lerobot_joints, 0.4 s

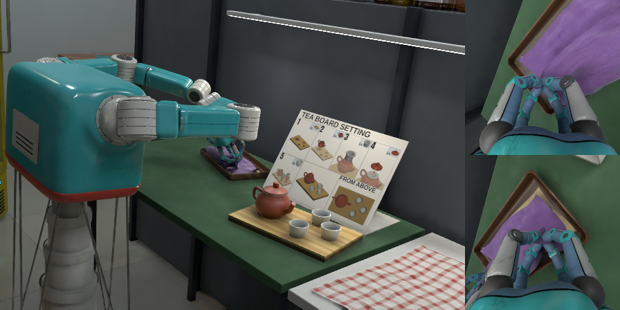R joints 86 24 -76 83 -125 87 93, 570 -48 58, 48 -14 -87, -84 24 -49, 7, tips 0 -10 121, 9 0 120, 0 11 120, -8 0 119. L joints 87 40 -80 80 -110 61 -41, 633 117 65, 46 -13 -88, -27 -96 0, 3, tips 0 8 121, 7 0 120, 0 -8 120, -10 0 120. Torso joints 345. Base. Camera -584 -1384 628, 62 73 -30, 78 -62 9
{"right_j1.pos": 86.4, "right_j2.pos": 24.1, "right_j3.pos": -75.5, "right_j4.pos": 82.8, "right_j5.pos": -124.6, "right_j6.pos": 87.1, "right_j7.pos": 93.3, "right_grip.pos": 6, "right_thumb_x.pos": 0.0, "right_thumb_y.pos": -10.0, "right_thumb_z.pos": 120.8, "right_index_x.pos": 8.7, "right_index_y.pos": 0.0, "right_index_z.pos": 120.2, "right_middle_x.pos": 0.0, "right_middle_y.pos": 10.6, "right_middle_z.pos": 119.9, "right_ring_x.pos": -7.8, "right_ring_y.pos": 0.0, "right_ring_z.pos": 118.8, "left_j1.pos": 87.0, "left_j2.pos": 39.8, "left_j3.pos": -80.4, "left_j4.pos": 79.9, "left_j5.pos": -109.7, "left_j6.pos": 60.6, "left_j7.pos": -41.1, "left_grip.pos": 2, "left_thumb_x.pos": 0.0, "left_thumb_y.pos": 7.7, "left_thumb_z.pos": 121.1, "left_index_x.pos": 6.7, "left_index_y.pos": 0.0, "left_index_z.pos": 119.8, "left_middle_x.pos": 0.0, "left_middle_y.pos": -8.2, "left_middle_z.pos": 120.5, "left_ring_x.pos": -10.0, "left_ring_y.pos": 0.0, "left_ring_z.pos": 119.7, "t1.pos": 345.3, "forward.pos": 0.0, "left.pos": 0.0, "turn_left.pos": 0.0}

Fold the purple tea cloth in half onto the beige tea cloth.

{"right_j1.pos": 85.6, "right_j2.pos": 23.1, "right_j3.pos": -78.2, "right_j4.pos": 77.7, "right_j5.pos": -130.3, "right_j6.pos": 82.4, "right_j7.pos": 92.3, "right_grip.pos": 0, "right_thumb_x.pos": 0.0, "right_thumb_y.pos": 1.0, "right_thumb_z.pos": 114.4, "right_index_x.pos": -7.4, "right_index_y.pos": 0.0, "right_index_z.pos": 110.0, "right_middle_x.pos": 0.0, "right_middle_y.pos": -4.1, "right_middle_z.pos": 111.6, "right_ring_x.pos": 4.6, "right_ring_y.pos": 0.0, "right_ring_z.pos": 110.8, "left_j1.pos": 85.0, "left_j2.pos": 35.3, "left_j3.pos": -81.2, "left_j4.pos": 72.1, "left_j5.pos": -114.9, "left_j6.pos": 54.0, "left_j7.pos": -41.8, "left_grip.pos": 0, "left_thumb_x.pos": 0.0, "left_thumb_y.pos": -3.8, "left_thumb_z.pos": 114.0, "left_index_x.pos": -8.3, "left_index_y.pos": 0.0, "left_index_z.pos": 109.7, "left_middle_x.pos": 0.0, "left_middle_y.pos": 8.7, "left_middle_z.pos": 109.4, "left_ring_x.pos": 5.1, "left_ring_y.pos": 0.0, "left_ring_z.pos": 110.5, "t1.pos": 345.4, "forward.pos": 0.0, "left.pos": 0.0, "turn_left.pos": 0.0}
